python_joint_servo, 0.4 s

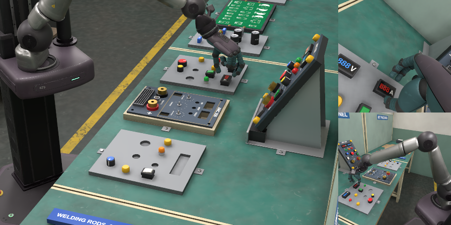R joints -47 36 1 80 -14 28 21, 495 468 56, 0 0 -100, 80 60 0, 38, tips 14 21 124, 24 73 125, 7 74 125, -10 40 66, -21 39 59. Torso joints 520. Base. Camera 1744 -599 870, -71 48 -51, 56 83 0
arm.servo_j([-0.824, 0.634, 0.010, 1.388, -0.248, 0.492, 0.364])
arm.gripper.move(0.038)
arm.move_thumb(0.014, 0.021, 0.124)
arm.move_index(0.024, 0.073, 0.125)
arm.move_middle(0.007, 0.074, 0.125)
arm.move_ring(-0.010, 0.040, 0.066)
arm.move_little(-0.021, 0.039, 0.059)
torso.move(0.520)
base.move(0.000, 0.000, 0.000)

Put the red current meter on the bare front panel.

arm.servo_j([-0.830, 0.654, 0.001, 1.405, -0.253, 0.455, 0.375])
arm.gripper.move(0.035)
arm.move_thumb(0.015, 0.024, 0.124)
arm.move_index(0.024, 0.072, 0.125)
arm.move_middle(0.007, 0.072, 0.125)
